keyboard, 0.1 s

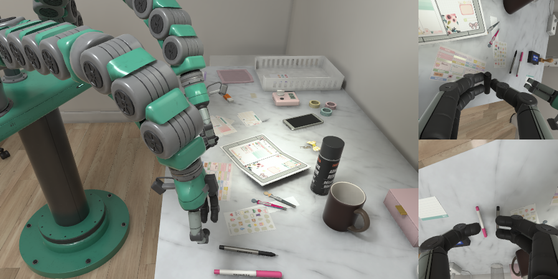R 2 518 420, 26 96 -8, 17 4 98, 22, tips 0 -20 130, 12 19 130, -12 19 130. L 6 471 663, 29 82 -49, 12 -53 -84, 6, tips 0 11 145, 12 -13 147, -12 -13 146. Camera 1364, 0 58 82, 100 -1 0

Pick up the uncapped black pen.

R> d12 f15 w5 L> d2 r2 w9 k1 q2 j4 x6
